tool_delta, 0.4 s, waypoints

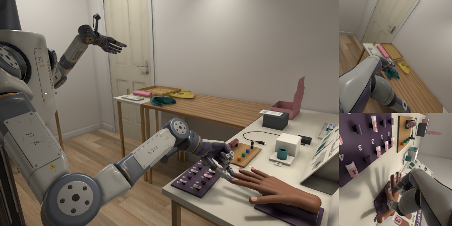R 178 386 600, 64 60 -47, 52 12 85, 11, tips 15 29 125, 15 65 126, 7 44 74, -10 41 66, -22 39 59. L -268 3 1318, 87 34 35, 39 -6 -92, 96, tips 15 12 123, 21 -106 124, 4 -106 125, -13 -107 122, -28 -104 102. Base. Camera 467, -1 29 96, 100 2 0

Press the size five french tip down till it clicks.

R500497501502500498501t500500500i501500500m500500499r500499499l500500500 L500500500 B500500500
